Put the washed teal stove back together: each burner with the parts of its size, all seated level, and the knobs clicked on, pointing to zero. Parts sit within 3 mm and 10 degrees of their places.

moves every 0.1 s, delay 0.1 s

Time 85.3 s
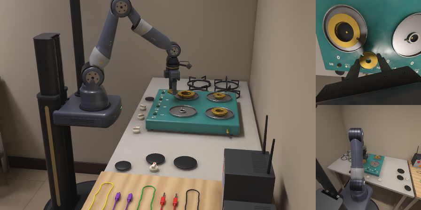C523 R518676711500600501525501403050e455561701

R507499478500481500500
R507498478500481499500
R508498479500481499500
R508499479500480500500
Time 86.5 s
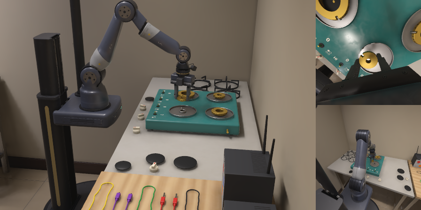C523 R529675683499600500591501458050e463565691

R504499488500489500500
R501499494
hold
hold
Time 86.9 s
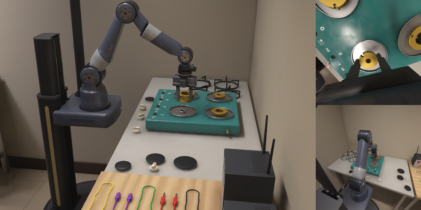C523 R531675679499600500596501471050e464566689

hold
R499499500500499500500
R499500499
R497503493
R494506487
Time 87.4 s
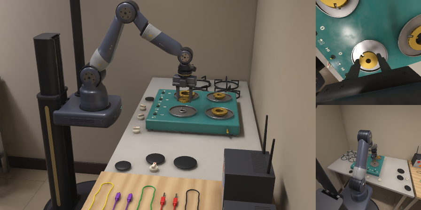C523 R531676679499600500596501472050e464566689

R494510488
R497513493
R498514497
R499513499
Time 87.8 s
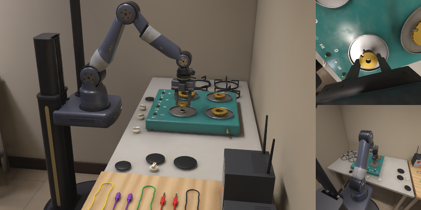C523 R529680675499600500596501471050e466567686

R499511499
R499511500
R499507500
hold
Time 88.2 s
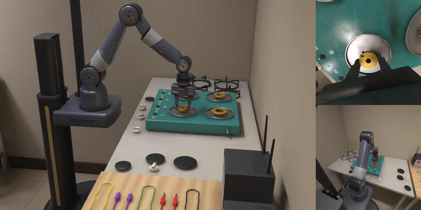C523 R529686674499600500596501471050e469569686

hold
R499499500500500499511
hold
hold
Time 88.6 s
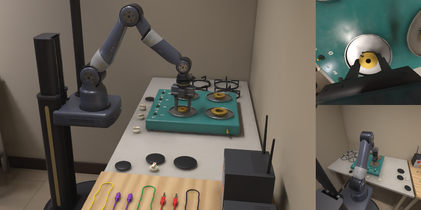C523 R529686674499600500596501471056e469569686

hold
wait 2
R499489498
R498480494500501500500
R492479480500505500500
